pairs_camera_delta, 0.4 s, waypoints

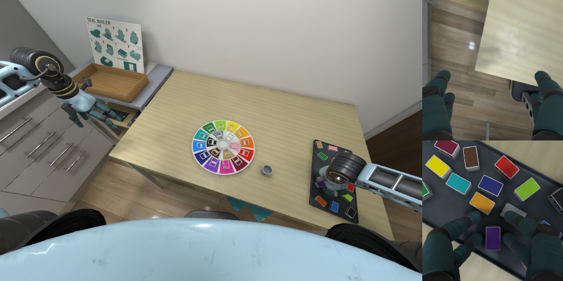R 475 173 575, 42 44 80, 10 85 -52, 31, tips 19 -24 131, 19 24 131, -19 23 131, -19 -23 131. L -423 -72 532, 0 53 85, 100 4 -3, 112, tips 19 66 131, 19 -66 131, -19 -66 131, -19 66 131. Base. Camera 611, 0 -52 -85

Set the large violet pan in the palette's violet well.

R: position x=+0 y=+0 z=+1 grip=-10 thumb thumb_x=+0 thumb_y=+5 thumb_z=+0 index index_x=+0 index_y=-5 index_z=+0 middle middle_x=+0 middle_y=-4 middle_z=+0 ring ring_x=+0 ring_y=+5 ring_z=+0 | L: position x=+0 y=+0 z=+0 | base forward=+0 left=+0 turn_left=+0.0
